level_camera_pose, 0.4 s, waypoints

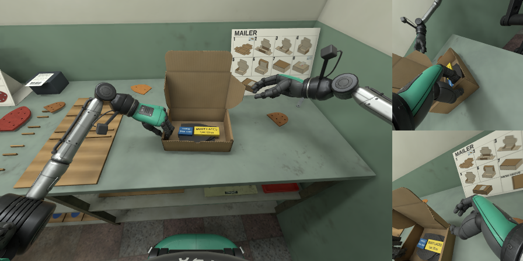R 216 314 444, -86 50 4, 10 10 99, 31, tips 15 24 124, 24 70 125, 6 70 125, -10 40 66, -22 39 59. L -118 427 345, 19 97 13, -98 18 13, 3, tips 18 -40 123, 26 -59 125, 10 -58 124, -10 -43 56, -22 -42 51. Base. Head 0 43. Camera 487, 0 76 65, 100 0 0
R554579361414550504510510599031t500500500i500500500m500500500r500500500l500500500 L470607336519597513402518513003t500500500i500500500m500500500r500500500l500500500 B500500500 E500500

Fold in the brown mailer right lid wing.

R544579368414550497503510599032t501500500 L471609336519597512402517514001t503463479i495520491m495517491l501501501
